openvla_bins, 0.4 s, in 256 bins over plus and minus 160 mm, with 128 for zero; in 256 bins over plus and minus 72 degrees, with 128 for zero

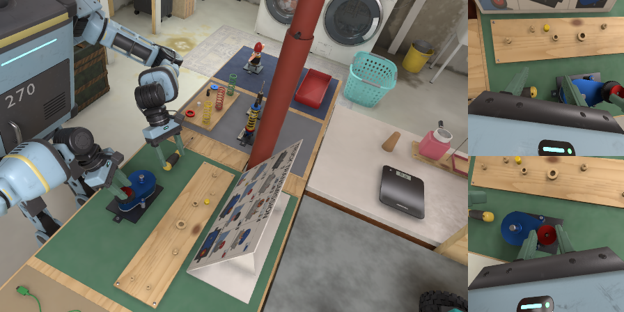R -320 97 928, 38 64 67, -1 72 -69, 37. L -199 4 1029, 23 87 42, -65 47 -60, 68. Base. Camera 884, 16 -68 -71

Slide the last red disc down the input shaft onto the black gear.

127 133 133 128 128 128 65 128 128 128 128 128 128 157 128 128 128
